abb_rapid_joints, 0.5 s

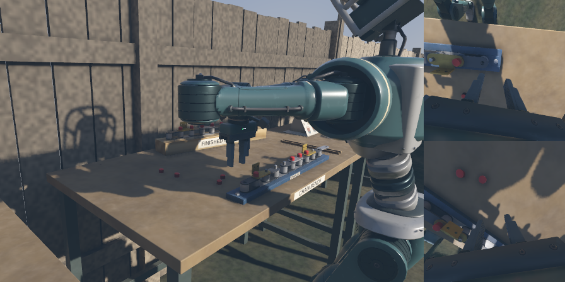R joints 86 10 -92 85 -93 88 20, 452 17 100, -1 -1 -100, 82 -57 0, 40. L joints 88 56 -91 128 -92 88 -116, 350 195 125, 0 -1 -100, 14 99 -1, 40. Torso joints 422. Base. Camera -188 912 417, 65 -72 -25, -74 -67 3
T_ROB_R: MoveAbsJ [86.3,10.3,-92.3,85.5,-93.2,87.7,20.4], vmax, fine, tool0;
T_ROB_R: g_MoveTo 40.2;
T_ROB_L: MoveAbsJ [88.3,56.1,-91.0,128.3,-92.2,88.4,-115.6], vmax, fine, tool0;
T_ROB_L: g_MoveTo 40.0;
Set_torso [422.0];
Set_base [0.0,0.0,0.0];

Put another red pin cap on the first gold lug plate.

T_ROB_R: MoveAbsJ [81.5,-6.5,-94.1,58.4,-95.7,83.3,20.2], vmax, fine, tool0;
T_ROB_L: MoveAbsJ [89.4,68.3,-88.4,126.4,-89.8,90.9,-101.0], vmax, fine, tool0;
